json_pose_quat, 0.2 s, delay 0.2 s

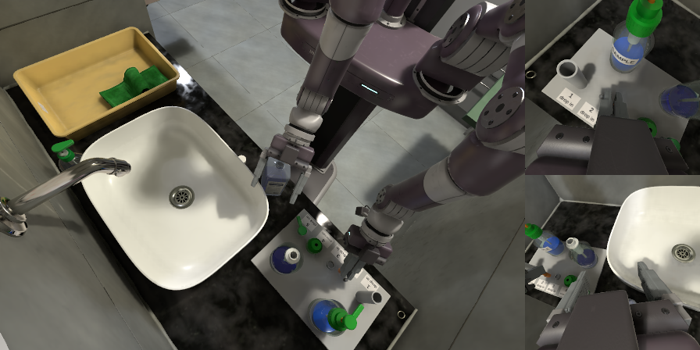R 447 32 927, 73 18 -66, 24 -97 0, 88. L 467 299 826, 60 17 -78, 27 -96 0, 7. Base. Camera 679 83 1476, -40 -16 -90, -59 79 13
{"right": {"position": [0.447, 0.032, 0.927], "rotation": [0.051, -0.906, -0.109, -0.407], "gripper": 0.088}, "left": {"position": [0.467, 0.299, 0.826], "rotation": [0.045, -0.935, -0.129, -0.327], "gripper": 0.007}, "base": [0.000, 0.000, 0.000]}

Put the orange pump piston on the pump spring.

{"left": {"position": [0.486, 0.268, 0.900], "rotation": [0.039, -0.938, -0.099, -0.329], "gripper": 0.004}}
